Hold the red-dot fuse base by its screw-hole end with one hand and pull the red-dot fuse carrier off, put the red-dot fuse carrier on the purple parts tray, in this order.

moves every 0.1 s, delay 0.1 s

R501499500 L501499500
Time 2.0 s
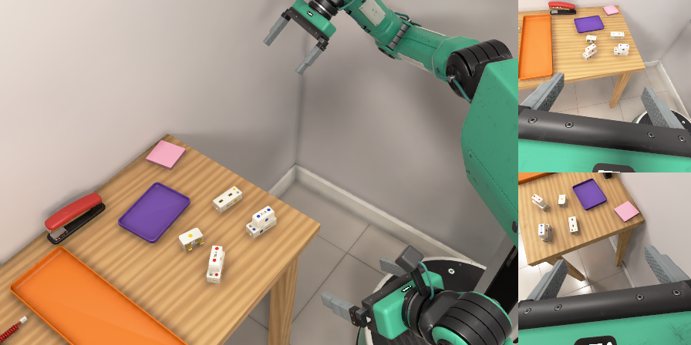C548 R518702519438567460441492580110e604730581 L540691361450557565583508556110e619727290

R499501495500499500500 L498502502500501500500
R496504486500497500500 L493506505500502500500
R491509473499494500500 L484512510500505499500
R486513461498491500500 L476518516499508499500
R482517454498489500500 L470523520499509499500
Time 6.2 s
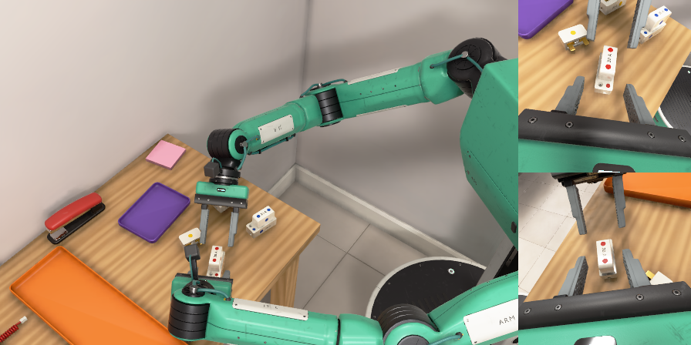C548 R482754417489559420401500513050e551746526 L481759407510565575599500487056e568723353

R501514487 L506519513
R501509491 L503511509
R501503496 L502505504
hold
R501499500
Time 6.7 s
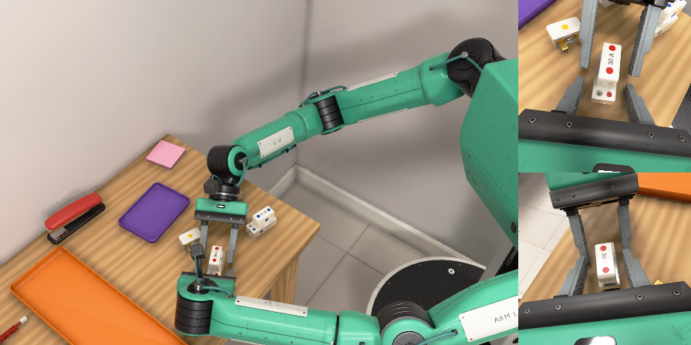C548 R482758413489559420401500513050e551748523 L482766411510565575599500487056e569725355

L502498499500500501461
hold
L502499500500500500500
hold
hold
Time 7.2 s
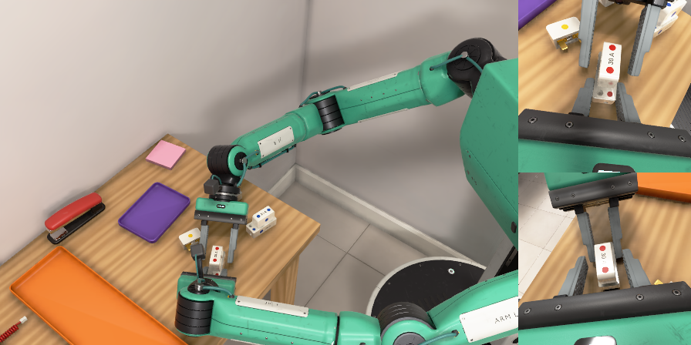C548 R482758413489559420401500513050e551748523 L482765411510565575599500486030e569725355

hold
R501499500500500500460
hold
hold
hold
R501499499 L502499499
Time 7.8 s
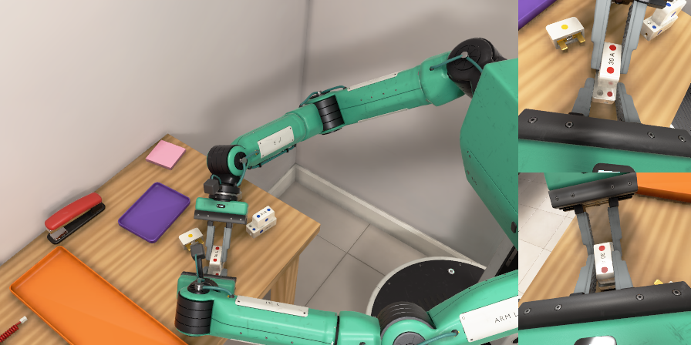C548 R482758414489559420401500513021e551748523 L482765411510565575599500486030e569725355

hold
R501497499 L502502499
R501495499 L502508499
R501490499 L502511499
R501483499 L502512499
R501473500 L502509499
R501463500 L502504499
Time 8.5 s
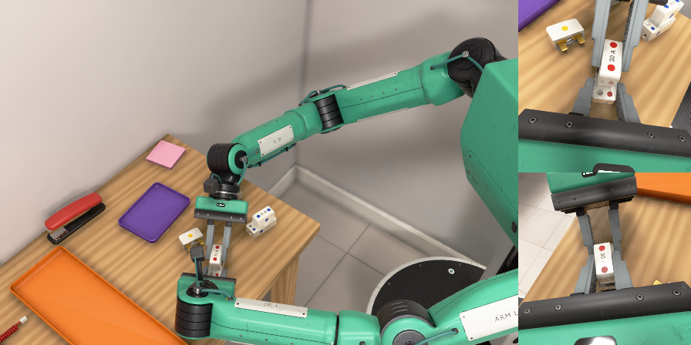C548 R482753413489559420401500514021e549746523 L482765411511564576599500486030e568725356

R501473500e494493497 L502501499
R501487499 L502500499
hold
hold
R496495504500502502500 L502500499500500500526
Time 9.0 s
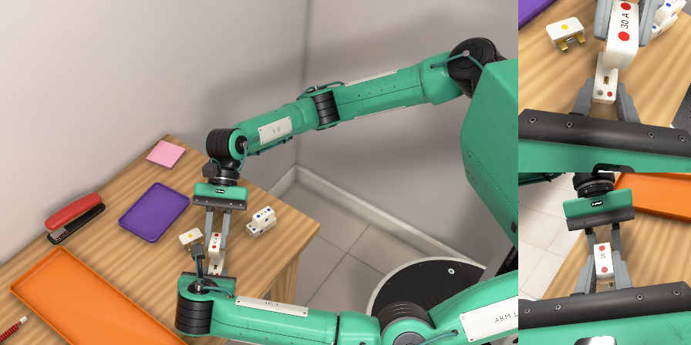C548 R482746414489559420401500513021e547744522 L482765411510565575599500486030e569725355

R489491510501504504500
R480489520502506506500 L502499500
R472489528503509508500 L503498500
R466492533504510509500 L502491496
R464495534504511510500 L501481490
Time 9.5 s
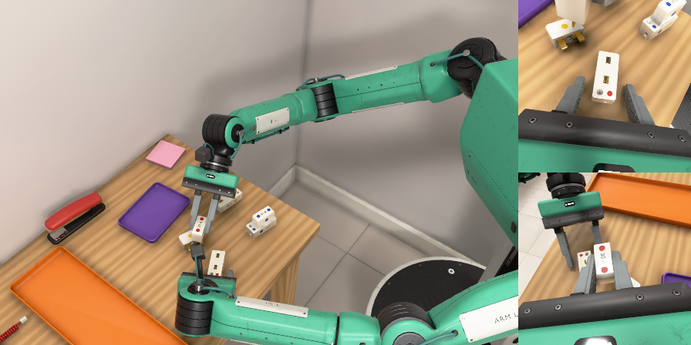C548 R469742425472560425404488526021e547740528 L482765411510565575599500486056e569725354

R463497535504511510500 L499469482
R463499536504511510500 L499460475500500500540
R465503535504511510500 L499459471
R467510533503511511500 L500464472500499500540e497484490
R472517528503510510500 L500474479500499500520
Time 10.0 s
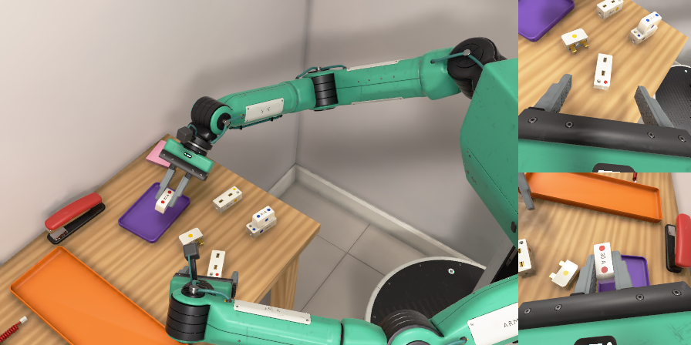C548 R449744444447557437415469542021e549738534 L480746398510565575599500487108e568718347

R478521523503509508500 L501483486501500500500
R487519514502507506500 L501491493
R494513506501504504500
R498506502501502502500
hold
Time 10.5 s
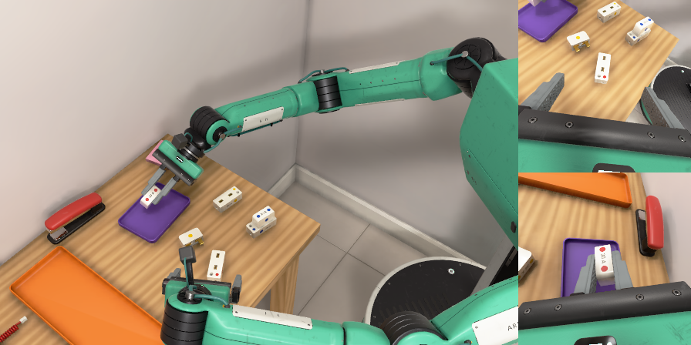C548 R441752451436553445423459550021e551741535 L480742394510565576599500487110e568715345

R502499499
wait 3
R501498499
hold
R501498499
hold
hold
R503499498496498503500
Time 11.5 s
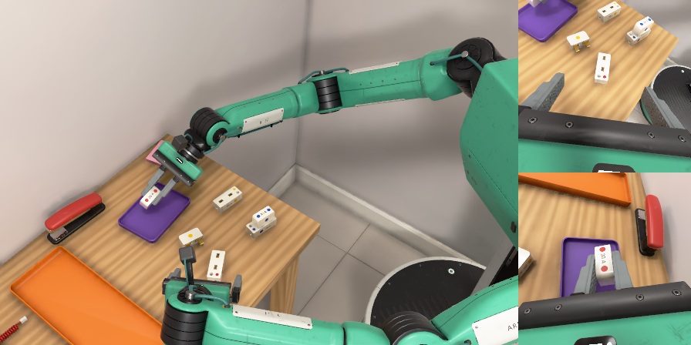C548 R441752451436554445423459550021e551741535 L480742394510565576599500487110e568715345

R505499496492496505500
R506500496491495506500
R505500496491495506500
R503506497494497504500
R502511498497498502500
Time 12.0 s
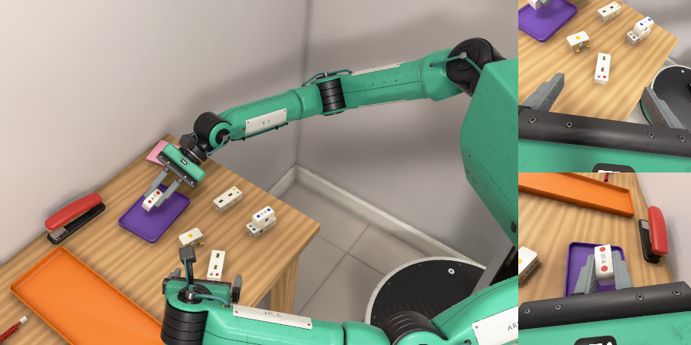C548 R443753450436540434423460550021e556745537 L480742394510565576599500487110e568715345

R502513498499499501500
R502511499
R502508499
R501505499
hold
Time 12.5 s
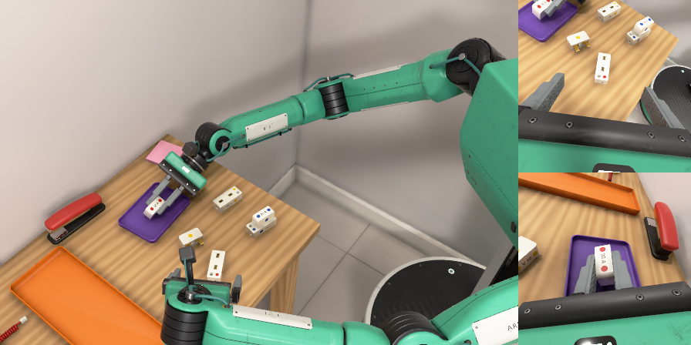C548 R443760449436538433423459550021e557747536 L480742394510565576599500487110e568715345

L502499499
R502500500500500500500
hold
R502500500500500500510
R501500500500500500506
R501499500500500500507
R501496499
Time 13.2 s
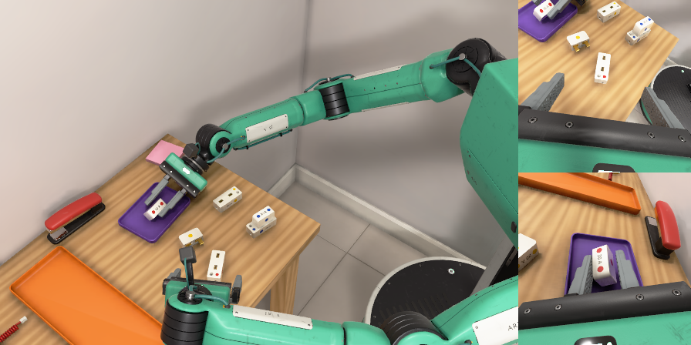C548 R443760449436537433423459550029e557748536 L480742394510565576599500487110e568715345

R502496499500500500506
R502496499
R502496500500500500506
R505490504
R509483508e503498508
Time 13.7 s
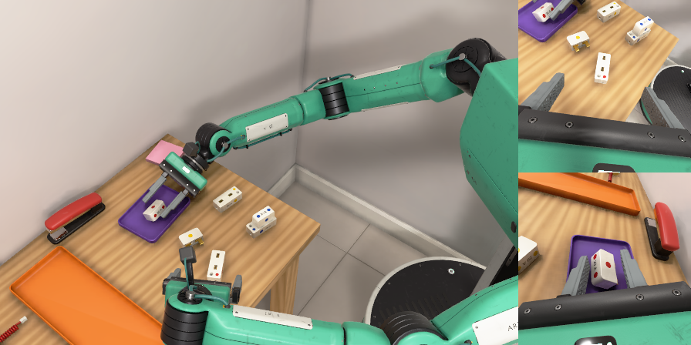C548 R444759449436537433423459550044e557747537 L480742394510565576599500487110e568716345

R516472514e506494516
R521462519500500500540e508489523
R522458520500500500540
R520463518500500500540
R515472513500500500526
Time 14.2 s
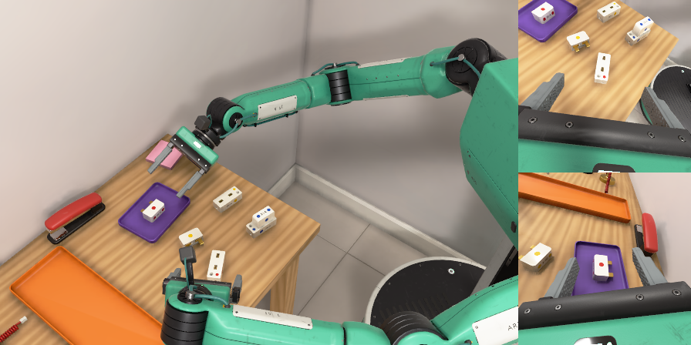C548 R452742459436537433424459550084e562741550 L480742394510565576599500487110e568715345

R509481508
R505490503
hold
hold
hold
